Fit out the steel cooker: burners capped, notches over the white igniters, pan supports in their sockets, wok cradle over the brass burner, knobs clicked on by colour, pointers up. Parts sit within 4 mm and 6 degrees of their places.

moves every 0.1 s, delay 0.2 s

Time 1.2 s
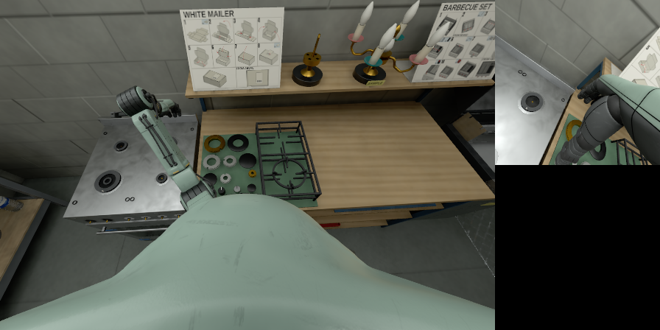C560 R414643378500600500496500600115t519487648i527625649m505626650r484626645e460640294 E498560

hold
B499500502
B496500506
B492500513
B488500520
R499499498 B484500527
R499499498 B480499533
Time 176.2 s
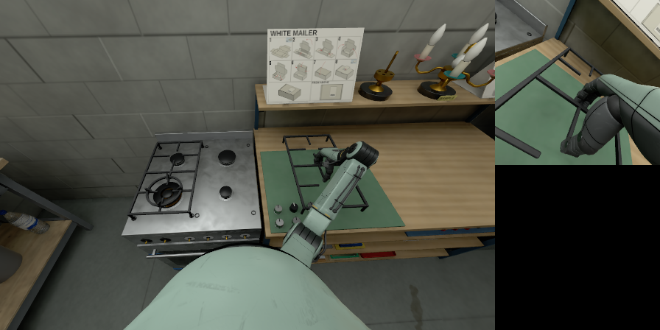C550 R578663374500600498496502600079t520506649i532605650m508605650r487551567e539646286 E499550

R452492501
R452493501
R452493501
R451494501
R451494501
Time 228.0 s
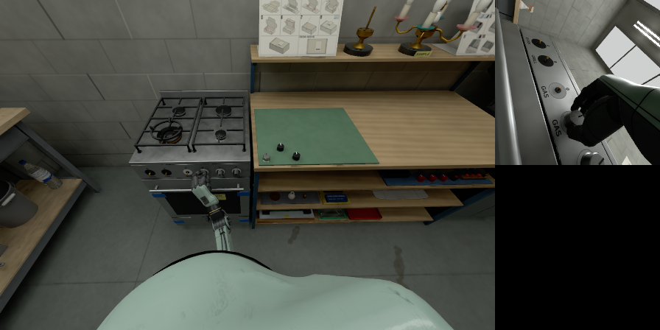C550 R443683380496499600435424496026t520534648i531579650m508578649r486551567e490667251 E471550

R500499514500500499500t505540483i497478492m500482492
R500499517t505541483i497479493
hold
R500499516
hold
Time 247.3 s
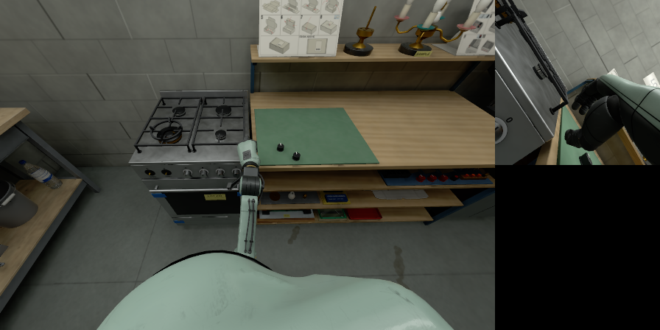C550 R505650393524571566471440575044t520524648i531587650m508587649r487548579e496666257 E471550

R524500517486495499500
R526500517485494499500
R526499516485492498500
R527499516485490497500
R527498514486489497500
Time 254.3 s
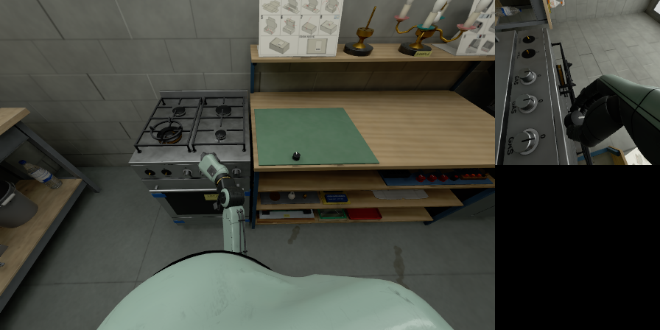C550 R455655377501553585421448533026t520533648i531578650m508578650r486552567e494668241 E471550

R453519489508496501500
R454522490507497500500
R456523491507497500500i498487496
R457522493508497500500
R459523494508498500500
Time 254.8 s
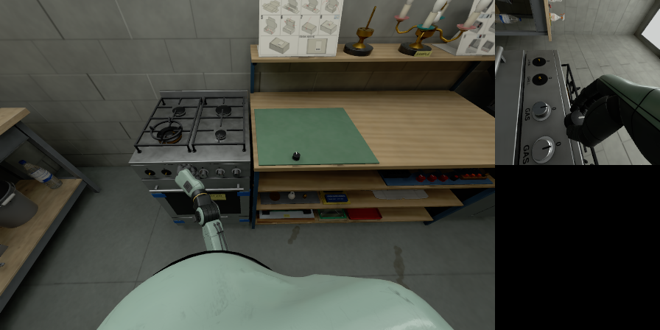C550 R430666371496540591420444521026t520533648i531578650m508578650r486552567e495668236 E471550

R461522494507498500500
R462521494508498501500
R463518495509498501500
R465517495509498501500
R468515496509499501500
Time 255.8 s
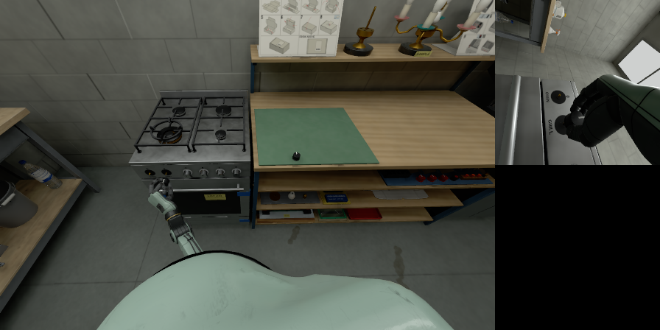C550 R395683367493506600421439498026t520533648i531577650m508578650r486552567e481666252 E471550

R499501503503501500500
hold
hold
R501498508500500501500
R501497516
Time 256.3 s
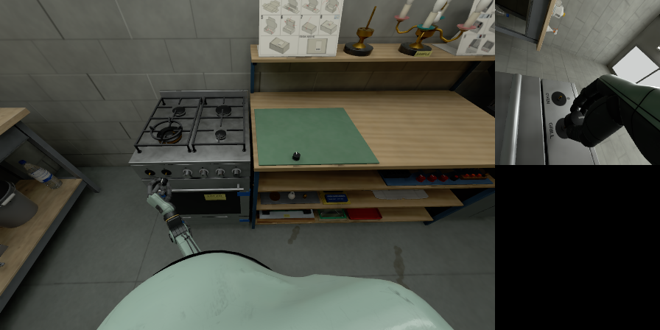C550 R394684368494501600421438496026t520533648i531577650m508578650r486552567e478665255 E471550

R500498518
R500500515499500501500
R500499512
R500499510
R500499509
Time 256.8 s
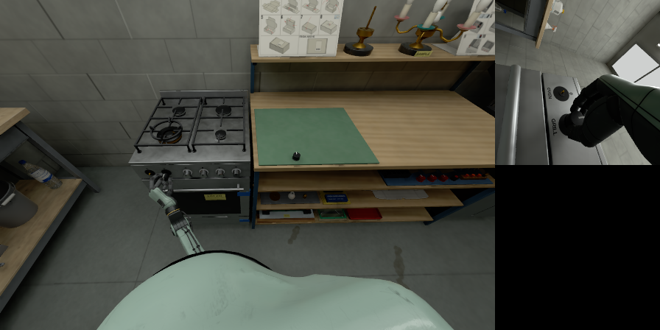C550 R394683377494502600422437497026t520533648i531578650m508578649r486552567e475663261 E471550

R500500508
R500500505
hold
hold
R500500507t504533489i497481494m499486495
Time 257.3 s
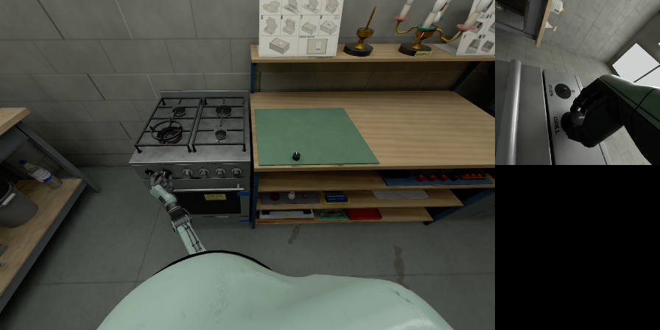C550 R394683379494502600422437497026t520533648i531577650m508578649r486552567e474662263 E471550

R500500511t505539485i496478492m499483493
R500500514t504540483i497479492m499482492
R500500517
R501499517
R501500516
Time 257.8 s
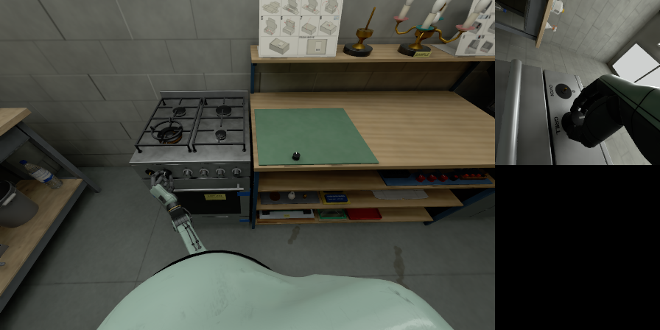C550 R394683381494501600422437496025t519533648i532576650m507577649r486552567e473662266 E471550

hold
hold
R501500510
R501500504
R501500500
R501500497
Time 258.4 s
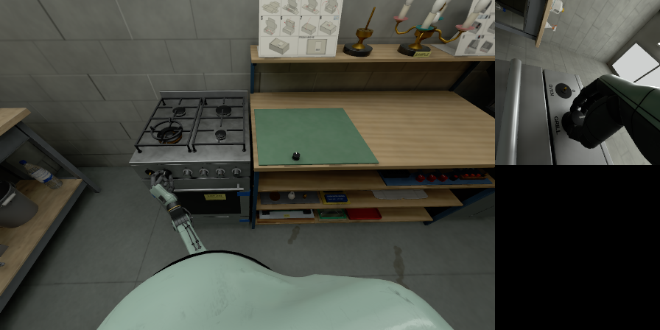C550 R394683380494502600423437496025t519534648i532577650m507578649r486552567e473662264 E471550

R501500497
R501500497
hold
hold
Rt502521494i498490497m500490496
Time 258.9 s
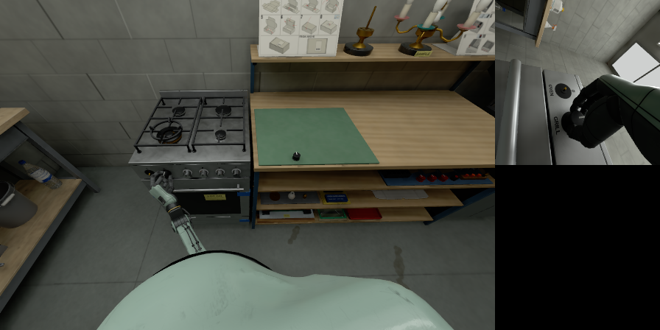C550 R394683379494502600423437496025t519534648i532577650m507578649r486552567e474662262 E471550

R500500498t500501500i500500501m500499500
Rt500499500i500501500m500501500
hold
Rt500500499i500500499m500501499
R500500497i500501500m500501500
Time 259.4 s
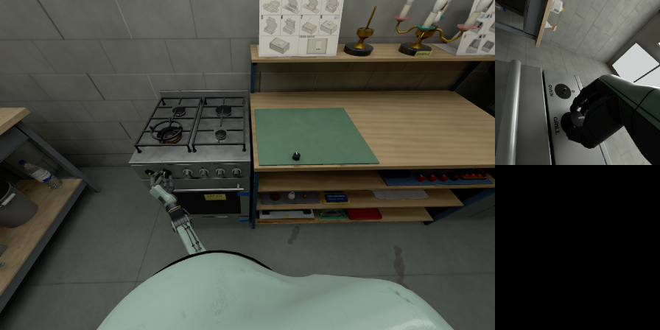C550 R394683379494502600422437497029t519531648i532579650m507579649r486552567e474662263 E471550

R501500487t500496500i500505500m500505500r500500501
R501500477t500493501i499509500m500509501r500498505
R503498481495500500500i499507500m500507500r500499506
R507496491490500500500t500497501i499503500m501503500r500499506
R517495494489500499500r500499506
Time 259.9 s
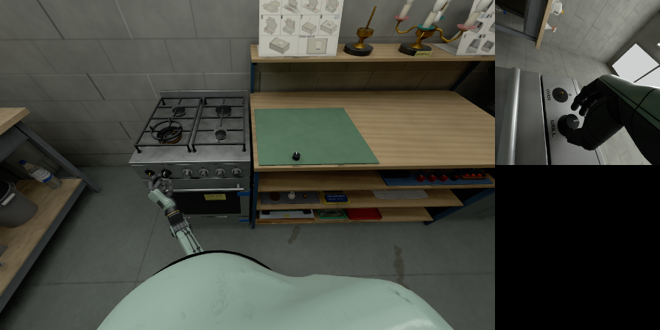C550 R395683372494505600422437499043t519525648i532587650m507587650r487550572e478665256 E471550

R528494494490500498500t500501500r500498505
R538490495491501498500r500498504
R545487496491502498500r500499502
R549485499492503498500
R551483502492504498500
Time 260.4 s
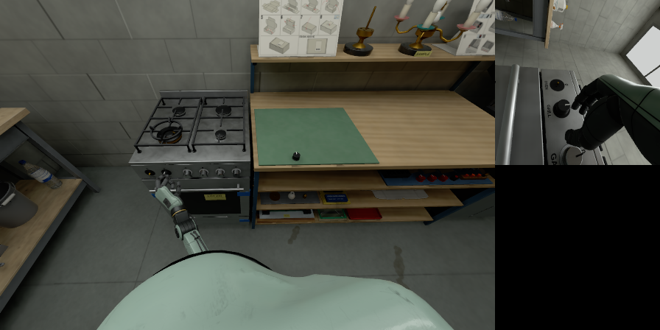C550 R411679369496525597420441512044t519525649i531587650m508588650r487548579e491667242 E471550

R552481505492504499500
R551480506493503499500
R551480508493503500500
R550481509493503500500
R548482510493503500500
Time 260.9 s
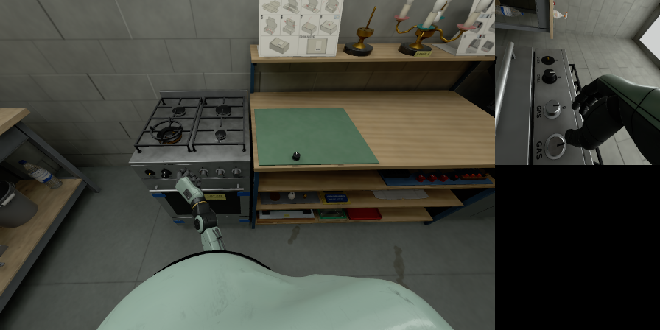C550 R439669371501539592420445524044t519525649i531587650m508588650r487548579e496668233 E471550

R546482511492503500500
R545483511492503501500
R545485511492503501500
R545487512491502500500
R545488512491501500500
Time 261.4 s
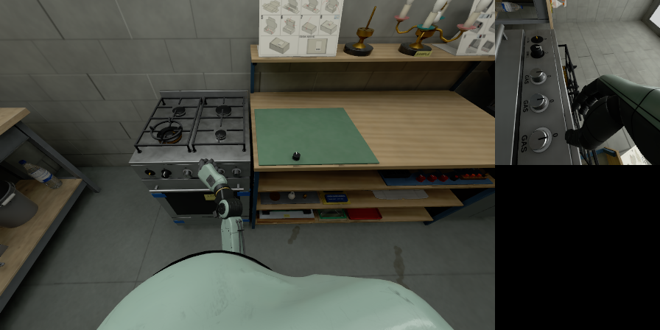C550 R465660376504552585422449535044t519525649i531587650m508588650r487548579e494668237 E471550

R546490512491501500500
R547491511490500500500
R549492511489500499500
R551493512489500498500
R553494511489499499500
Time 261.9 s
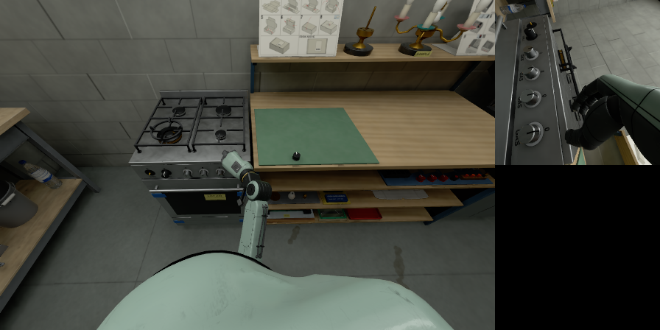C550 R490655382504566575421456543044t519525649i531587650m508588650r487548579e498666254 E471550

R554494510488499499500
R555494510487499498500
R555494510487498498500
R554494509487497499500
R554493509486497499500
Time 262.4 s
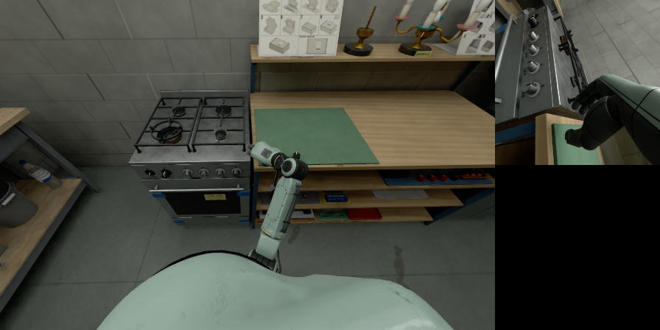C550 R520653387504581559419468549044t519525649i531587650m508588650r487548579e513658276 E471550

R552492509486497498500
R548492509486496499500
R542494509487496499500
R536494509488496499500
R528495508488496499500
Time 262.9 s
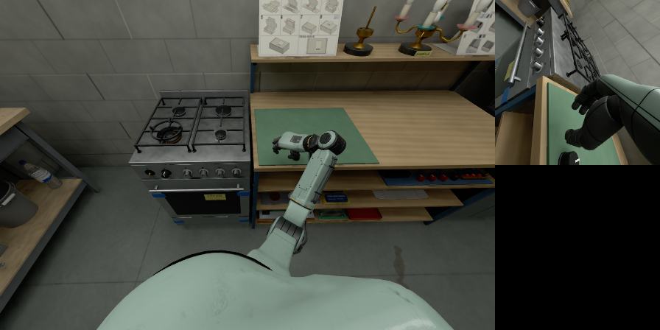C550 R549650391501594534414483549044t519525649i531587650m508588650r487548579e533640296 E471550

R522496508488496500500
R518498508489496500500
R514499507489496499500
R509501506489496499500
R505501504490497499500
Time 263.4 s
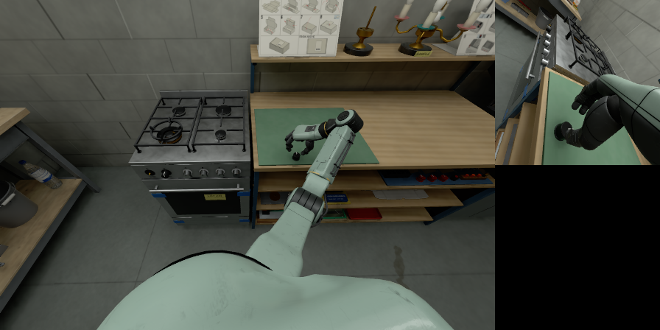C550 R559649394499599515411493544044t519525649i531587650m508588650r487548579e543619309 E471550

R502501502491497499500
R501501501493497499500
hold
hold
hold
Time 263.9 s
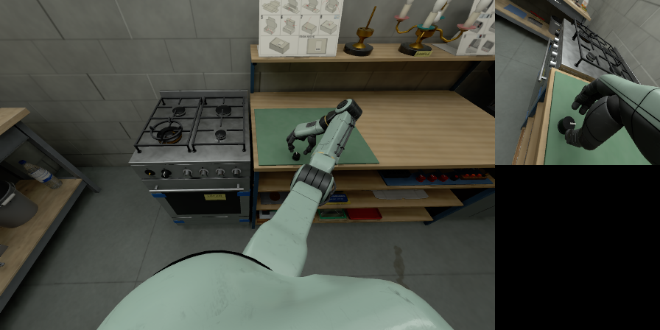C550 R561650395500600500408500540043t519525649i531587650m508588650r487548579e545606316 E471550

hold
R499508501
R499516502499500499500
R499520502
R500518501t500502500i500498500m500499500
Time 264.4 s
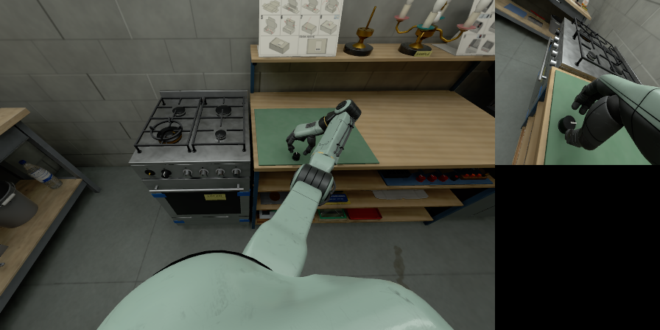C550 R561653395500600500408500540043t519525649i531587650m508588650r487548579e545606316 E471550

R500514500t500505500i500495500m500495500
R500510500501500500500t500508500i500492500m500492500
Rt500510500i500490500m500490500
Rt500511500i500490500m500490500
R500500500t501503499i499498499m500500499
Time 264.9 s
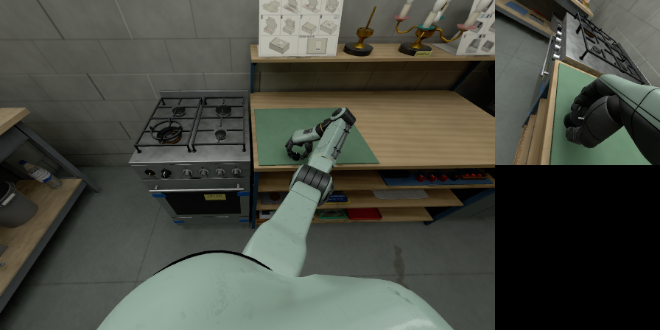C550 R561660396500600500408500540030t519532649i531580650m508580650r487548579e544607316 E471550

Rt501512496i498496498m499498498r500501497
Rt502521493i498492497m499494496r500500496
R500499500t502522494i498489497m499491497
R500491500t502522494i498487497m500489497r500500497
R500483500t502521494r500500497
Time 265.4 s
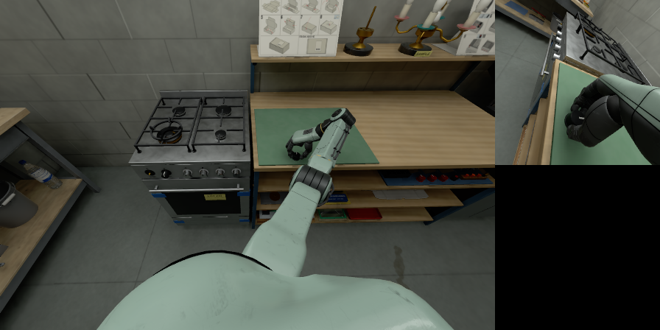C550 R561660396501600500408500540027t520534648i531580650m508579649r487548576e544607316 E471550

R500479500i499487496r500500497
R500480500m500490496r500501497
R500487500r500501497
hold
Rr500501497
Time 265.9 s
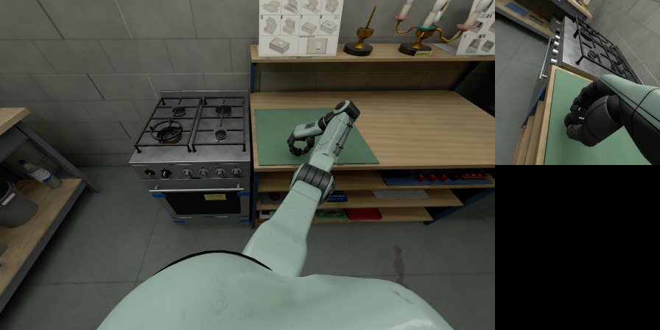C550 R561651396501600500408501540026t520534648i532579650m508579650r487549571e545605317 E471550

hold
hold
R499499499502500500500r500502499
R498498499505501500500
R496497497508502499500
R494495496510502499500
